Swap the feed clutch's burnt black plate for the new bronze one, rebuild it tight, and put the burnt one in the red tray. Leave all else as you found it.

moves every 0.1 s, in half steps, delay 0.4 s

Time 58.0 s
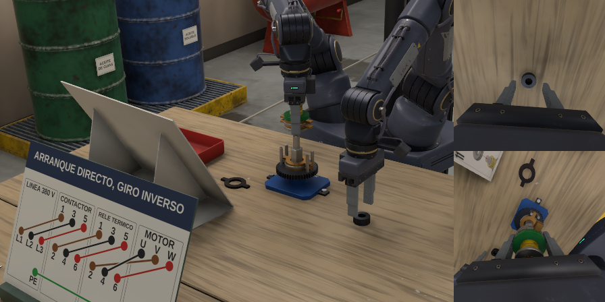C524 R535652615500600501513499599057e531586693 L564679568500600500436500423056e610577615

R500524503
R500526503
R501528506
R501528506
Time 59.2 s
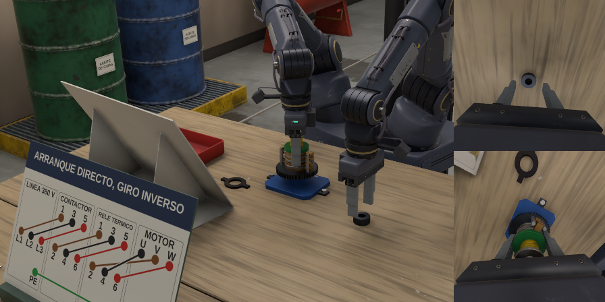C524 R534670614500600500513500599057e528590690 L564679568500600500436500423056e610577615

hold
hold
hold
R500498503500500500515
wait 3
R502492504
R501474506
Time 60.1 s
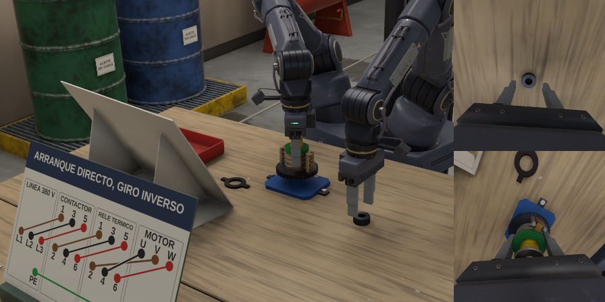C524 R534670614500600500513500599066e528591690 L564679568500600500436500423056e610577615

R501448506
R500420503
R500406503
R498414503
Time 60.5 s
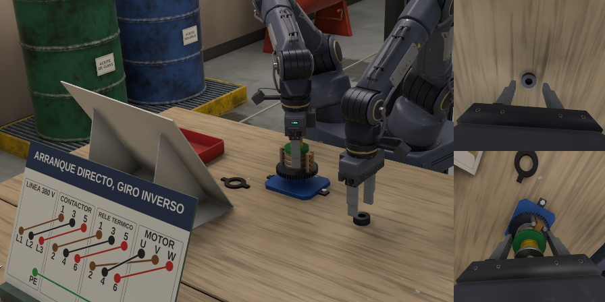C524 R535668614500600500513500599072e528590690 L564679568500600500436500423056e610577615

R485436506500504500500
R457464512500514500500
R425486517500524500500
R398498519500538500500
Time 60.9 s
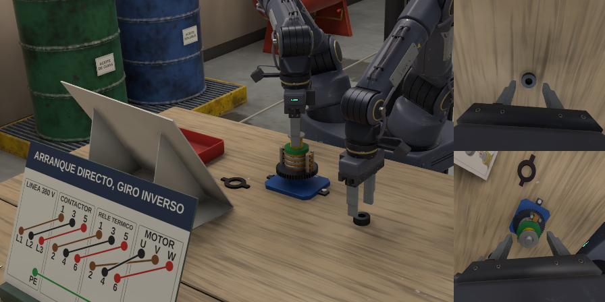C524 R534650614500600500513500599072e531586693 L564679568500600500436500423056e610577615

R386510522500546500500
R389528522500550500500 L500498503
R411552519500544500500
R435576515502536501500
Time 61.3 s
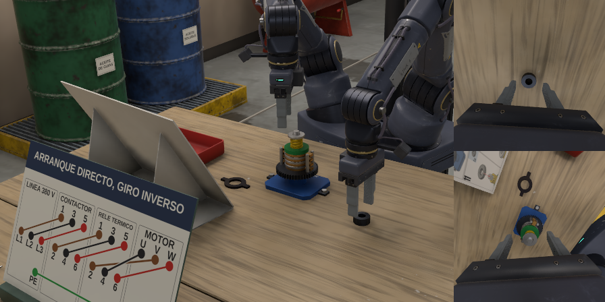C524 R519645617500600500531500595072e527586695 L564679568500600500436500423056e610577615

R465592508499524502500
R488596506499510502500
R498590506
R500570503
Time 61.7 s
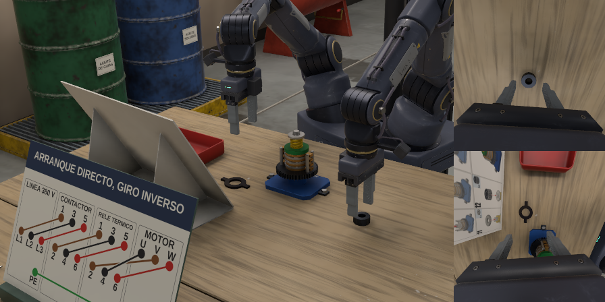C524 R500654620501600500558499581072e519591696 L564679568500600500436500423056e610577615

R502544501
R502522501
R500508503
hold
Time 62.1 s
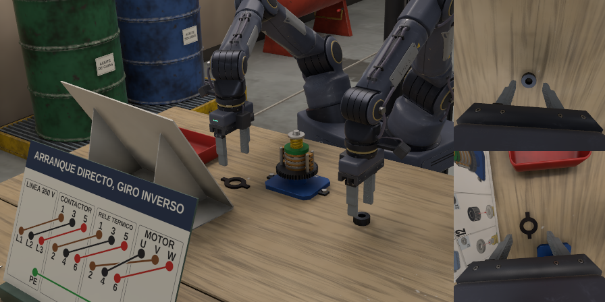C524 R497674621500600501564499577072e516596694 L564679568500600500436500423056e610577615

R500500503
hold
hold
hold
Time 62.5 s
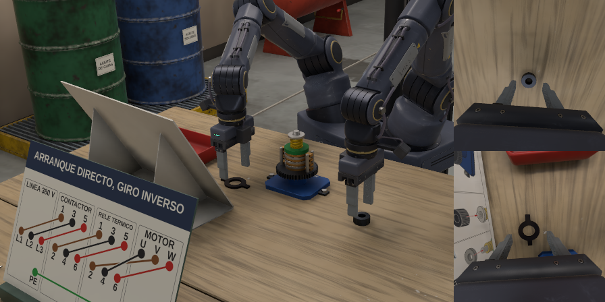C524 R497679621500600500564500577072e515597694 L564679568500600500436500423056e610577615

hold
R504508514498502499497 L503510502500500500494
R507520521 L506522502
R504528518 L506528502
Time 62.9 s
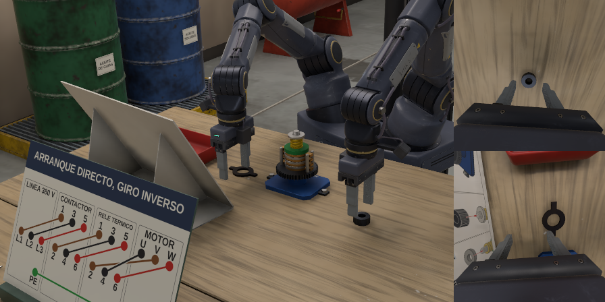C524 R497679621500600500564500577072e515597694 L564679568500600500436500423056e610577615

R503528510 L502524501
R502522504 L502518501
R500510503 L500508503
R500506503 L500504503
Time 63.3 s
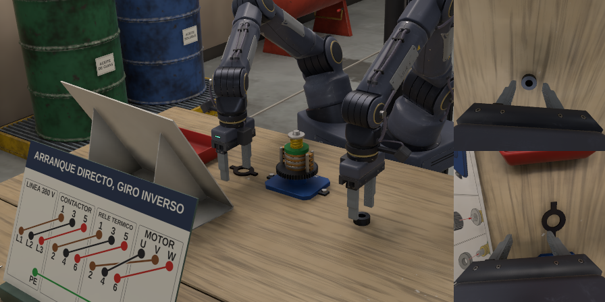C524 R498682623500600500564500577069e514596695 L564682568500600500436500423050e609579614

hold
hold
hold
R500488503
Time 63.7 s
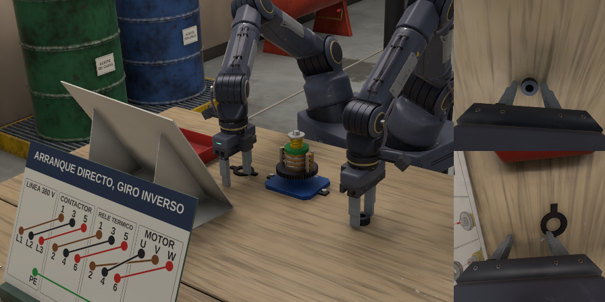C524 R498685624501600500564500577069e514597695 L565686568500600500436500423050e608580613

R501470506499500502503
R504452514
R510450529
R517468549
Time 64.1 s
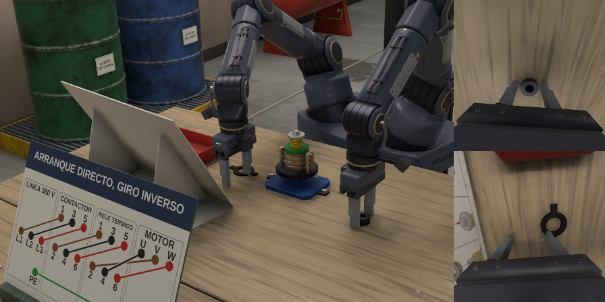C524 R498684624501600500564499576069e514597695 L565687568500600500436500423050e608580613

R522490563
R517504552
R509512530
R503512515
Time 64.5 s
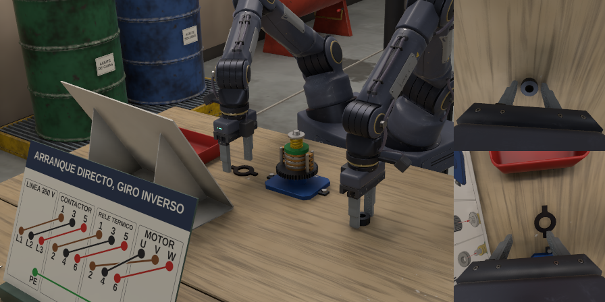C524 R500676630500600500564500577072e516589702 L565686568500600500436500423050e608580613

R501508506
hold
hold
hold
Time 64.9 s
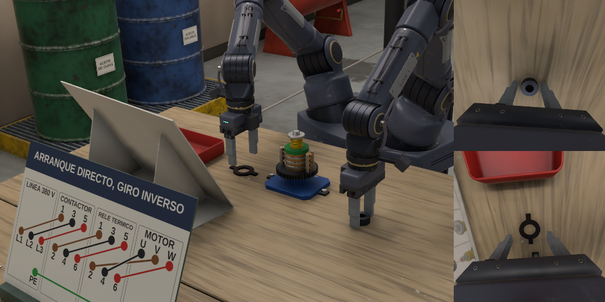C524 R503678637500600500564500577072e516586707 L565686568500600500436500423050e608580613

R500512503500498500497
R499526504
R498532503
R499528504
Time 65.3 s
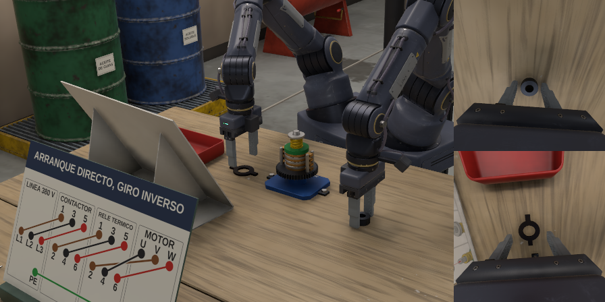C524 R503679637500600500564500576072e516586707 L565686568500600500436500423050e608580613

R500518503
R500508503
R502504501
hold
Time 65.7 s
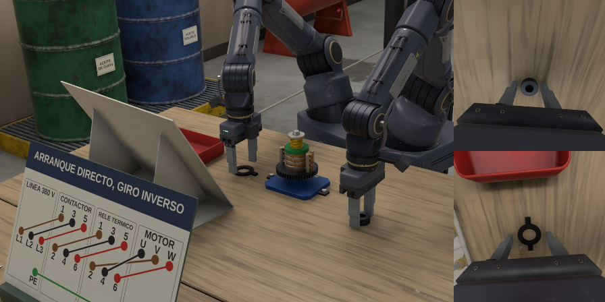C524 R502686638500600500564500577069e514588705 L565686568500600500436500423050e608580613

hold
hold
hold
R500498503500500500475 L502498501500500500478
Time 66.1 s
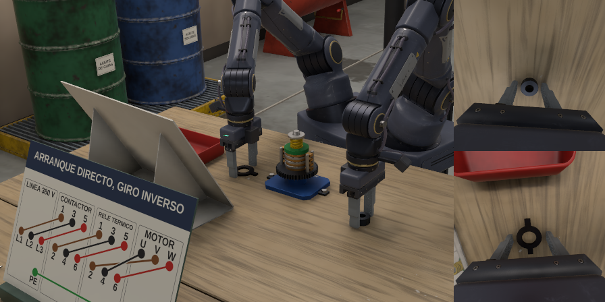C524 R502687638500600500564500577069e514589705 L565686568500600500436500423050e608580613

hold
hold
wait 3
R502496501 L500496503
R500478503 L500480503
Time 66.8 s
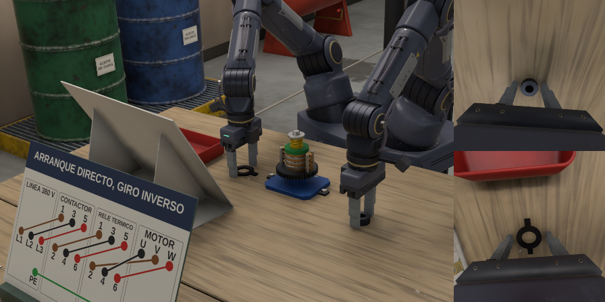C524 R502687638500600500564500577053e514589705 L565686568500600500436500423035e608580613

R498454503 L500460503499496502490
R493432509 L500446503499478502500
R482422516 L499442504500454500500
R461426530 L497440508500426500500
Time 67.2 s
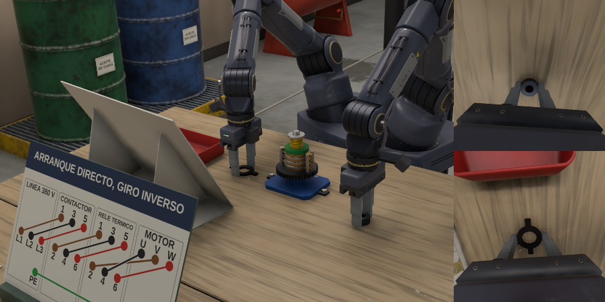C524 R502684638500600500564500577053e514588705 L565684568500600500436500423035e609579613

R441440545 L495440509500406500500
R420466562 L494442511500398500500
R405486572 L494444513501396498500
R401496577 L492446517500396500500
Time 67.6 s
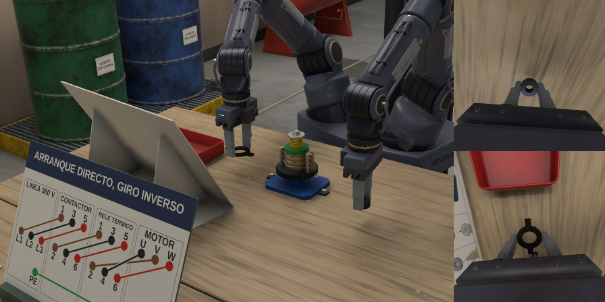C524 R496668642500600500564500577053e516583712 L564672569499600500474500403034e611575619

R401496577 L488446521500394500500
R409498570 L483448528502392501500
R425502556 L481452531500396500500
R452520538 L476454540500394500500
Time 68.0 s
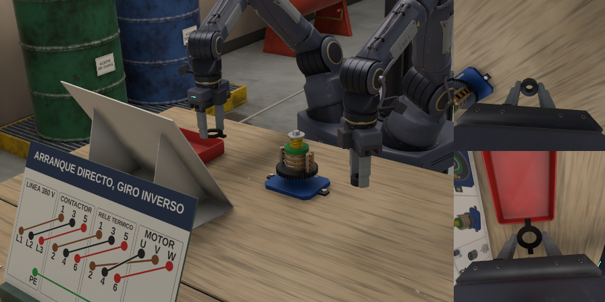C524 R475665658501600500564500577053e511583723 L562660571500600499551499414034e611571625

R478536521 L473460547500394500500e487488536
R494534508 L469470552502392501500
R499522502 L467478555502394501500
R503510500 L465488557500394500500
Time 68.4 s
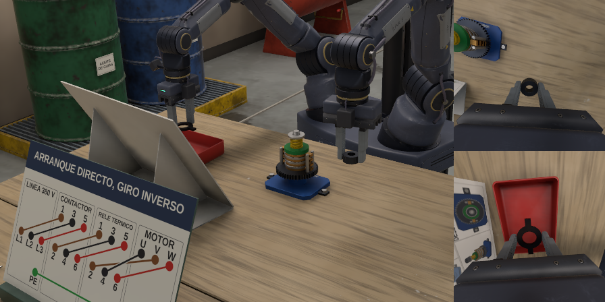C524 R461668668501600500564500577053e506585728 L557650579500600500597500476034e611568631

L464494558500394500500
L464496558500396500500
L464498558499394502500
L464500558499394502500
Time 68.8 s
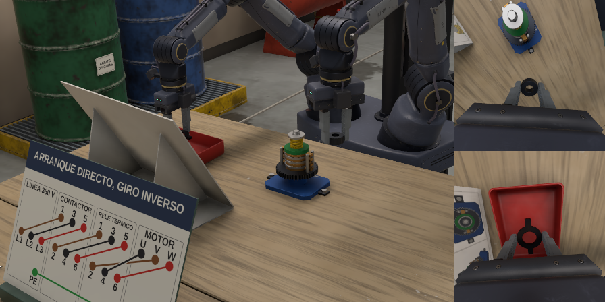C524 R461673668500600500564500577053e505587728 L551646589500600500589500545034e608566639

L465498557502396501500e463502550
L465498557502396501500
L467500555500398500500
L477510543500418500500e455512556
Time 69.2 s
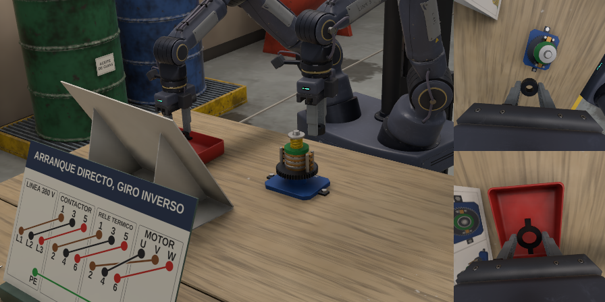C524 R461673668500600500564500577053e505587728 L541646603500600500521500598034e603565648

L486520527500442500500e453516557
L493516512500468500500e463516540
L500508503e479510519
L503504500e487506510
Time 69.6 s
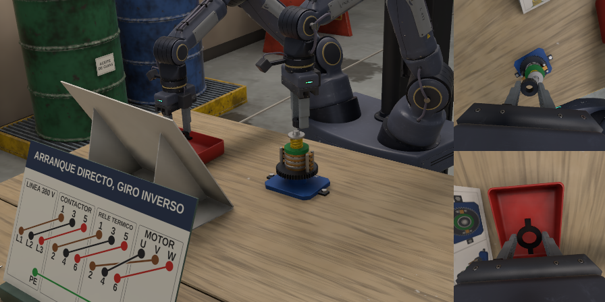C524 R461673668500600500564500577053e505587728 L535647613500600500459500591034e594567660

Le488506509
hold
hold
hold
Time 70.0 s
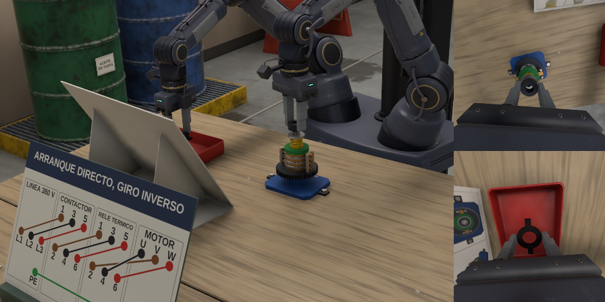C524 R461673668500600500564500577053e505587728 L534650614500600500447500585034e589569667

hold
hold
R504498498 L506500499
L507500498
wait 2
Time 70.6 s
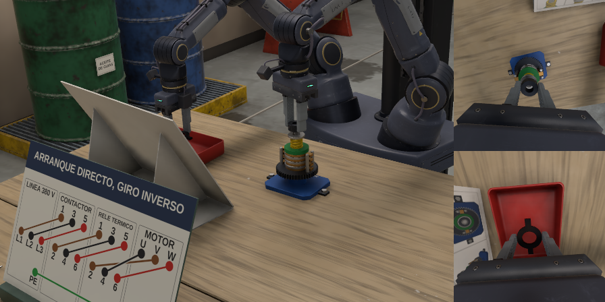C524 R461673668500600500564500577053e505587728 L534650614500600500447500585034e588569667

hold
L502502501
L500506500e485506509
L500506500e485508509
L502506501
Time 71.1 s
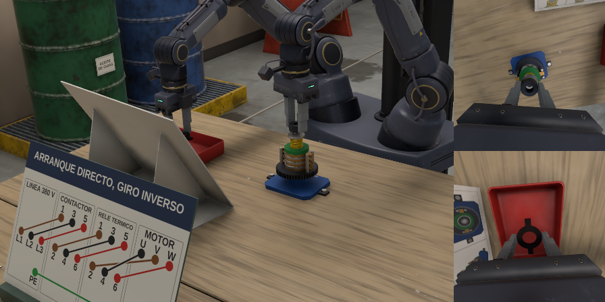C524 R461673668500600500564500577053e505587727 L535650614500600500447500585034e588569667

hold
L503502500500508500500
L503504500500550500500
L503504500500594500500
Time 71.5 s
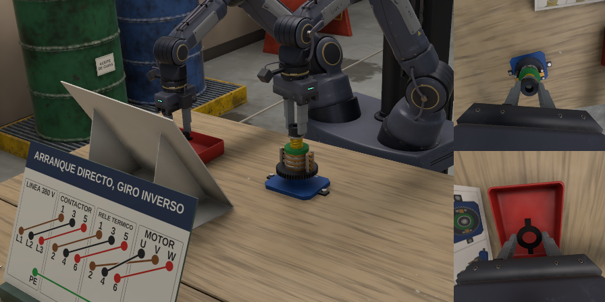C524 R461673668500600500564500577053e505587727 L534651614500600500447500585034e587570668

L503504500500614500500
L503502500500620500500
L503502500500620500500
L503502500500620500500
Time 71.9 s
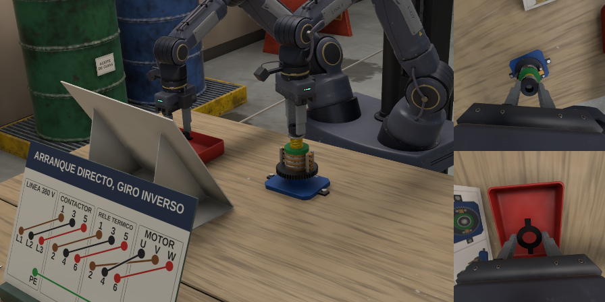C524 R461673668500600500564500577053e505587727 L534651614500600500491500600034e590569664

L503502500500618500500
L503502500500620500500
L503502500500618500500
L503502500500620500500
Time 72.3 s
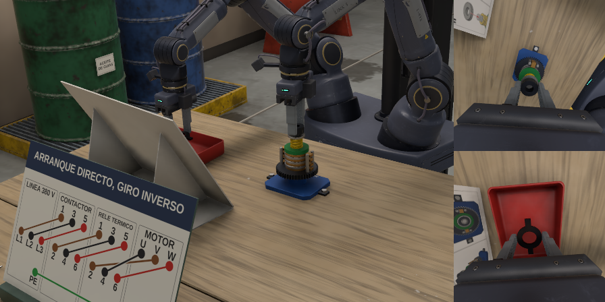C524 R461673668500600500564500577053e505587727 L534651614500600500573500569034e596567655

L503502500500618500500
L503502500500622500500
L503502500500620500500e505502478
L503502500500616500500
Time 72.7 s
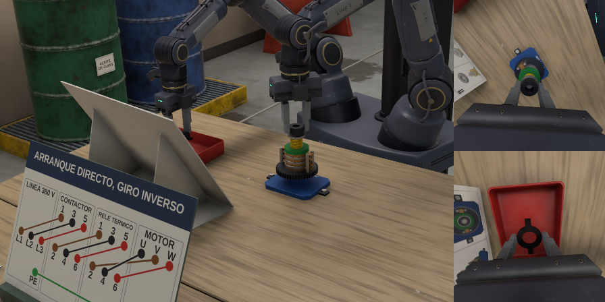C524 R461673668500600500564500577053e505587727 L534651614500600500600500499034e600566648

L501502498500620500500
L501502498500620500500
L501502498500618500500
L501502498500618500500
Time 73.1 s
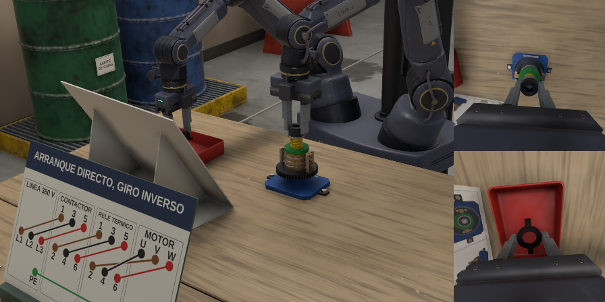C524 R461673668500600500564500577053e505587727 L534651614500600500562500421034e603566643

L502502501499620502500
L502502501499620502500
L502502501500618500500
L502502501500620500500
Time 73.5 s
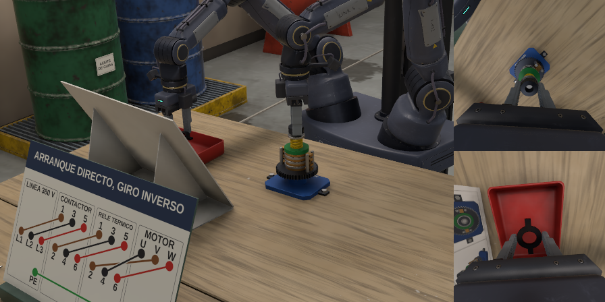C524 R461673668500600500564500577053e505587727 L534651614500600500477500403034e605567637

L502502501499620502500
L502502501499618502500
L502502501500618500500e501506488
L503502500499620502500
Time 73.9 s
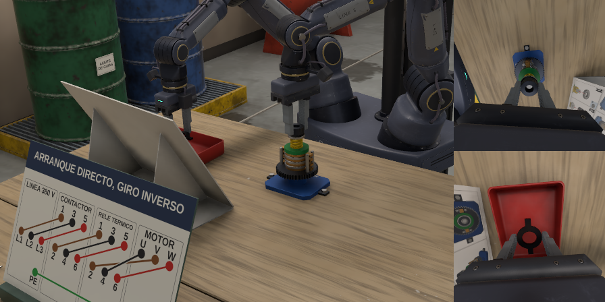C524 R461673668500600500564500577053e505587727 L534651614500600500405500468034e607569633

L502502501499622502500
L503502500500612500500
L503502500500580500500
L503502500500550500500
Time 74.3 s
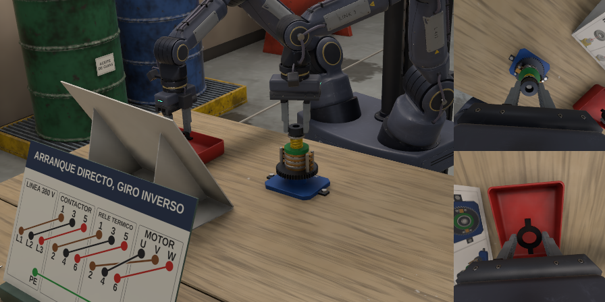C524 R461673668500600500564500577053e505587727 L534652614500600500410500544034e608570630

L503502500500534500500
L503502500500530500500
L503502500500530500500
L502502501500532500500e504514470
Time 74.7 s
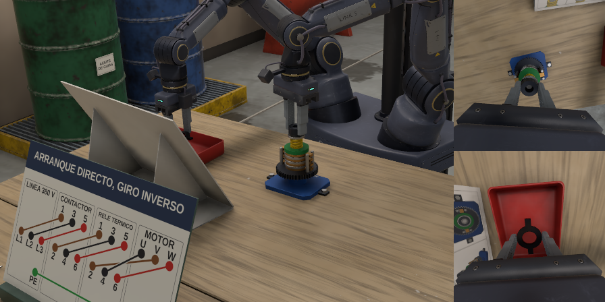C524 R461673668500600500564500577053e505587727 L534652614500600500453500588034e609571627

L502504501500532500500e510532439
L503502500500526500510e511540432
L503502500500514500508
L503502500500488500500
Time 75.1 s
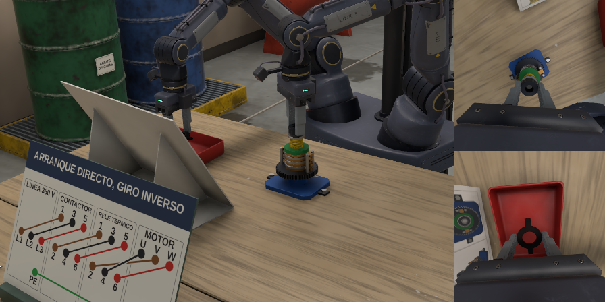C524 R461673668500600500564500577053e505587727 L534652614500600500477500597034e610572624

L503502500500440500500
L503502500500400500500
L502498501500386500500
L502498501500382500500
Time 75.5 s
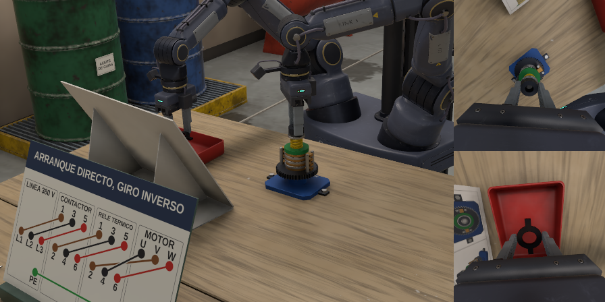C524 R461673668500600500564500577053e505587727 L534652614500600500475500597039e611577616

L502498501499380502500
L502498501499382502500
L502498501500382500500
L502498501500384500500
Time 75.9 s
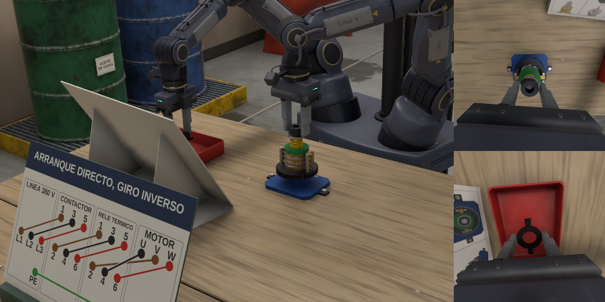C524 R461673668500600500564500577053e505587727 L534652614500600500410500544042e611575619

L502498501500380500500
L502498501502382501500
L502498501500382500500
L502498501500382500500
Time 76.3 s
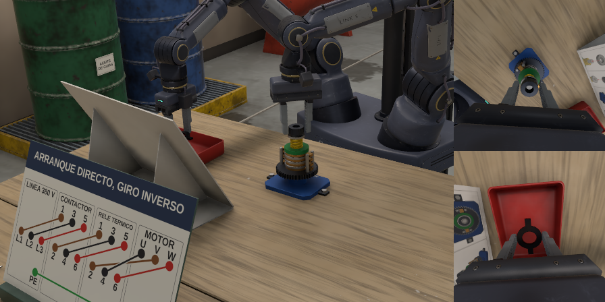C524 R461673668500600500564500577053e505587727 L534652614500600500409500458042e610572624

L502500501500380500500
L504500501500382500500
L502498501500382500500
L502498501502382501500
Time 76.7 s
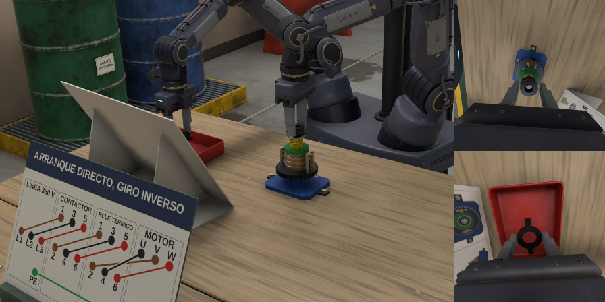C524 R461673668500600500564500577053e505587727 L534652614500600500476500403042e609571627

L502500501502382501500
L502498501500380500500
L502498501500380500500
L502498501500380500500
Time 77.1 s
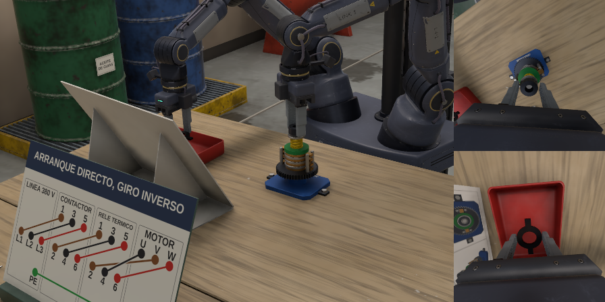C524 R461673668500600500564500577053e505587727 L534652614500600500560500420042e607569631

L502498501500382500500
L502498501500386500500
L502498501499382502500
L503498500499382502500
